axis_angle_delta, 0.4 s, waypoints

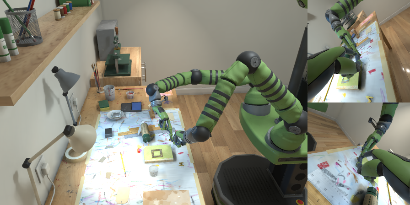R 703 53 39, 8 22 -97, -45 88 17, 0, tips 35 92 109, 29 118 144, 5 30 68. L 634 210 39, 22 -8 -97, -39 91 -16, 0, tips 35 -91 108, 30 -119 144, 5 -30 68. Camera 791 1174 906, -3 -86 -51, -100 5 -1

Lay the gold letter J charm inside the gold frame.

right position: 1.0 1.6 0.0; rotation: 0.05 -0.03 -1.00 8.3; thumb: 0.0 0.0 0.0; index: 0.0 1.0 -0.4; middle: 0.0 0.0 0.0
left position: 3.2 1.7 0.0; rotation: -0.02 0.00 -1.00 8.3; thumb: 0.0 0.0 0.0; index: 0.3 -1.0 -0.5; middle: 0.0 0.0 0.0
